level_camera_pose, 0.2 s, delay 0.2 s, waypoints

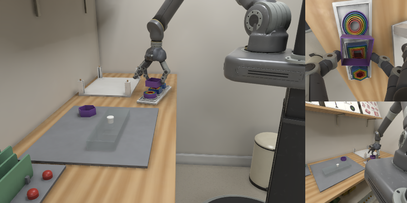R 10 366 1352, -4 100 3, -89 -5 46, 66, tips 0 -46 176, 30 108 170, 0 43 178, -30 112 168. Camera 472, 0 35 94, 100 1 0
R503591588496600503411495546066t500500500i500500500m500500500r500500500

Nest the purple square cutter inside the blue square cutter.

R504595597495600502406494533051t500503500m500494499r500504497
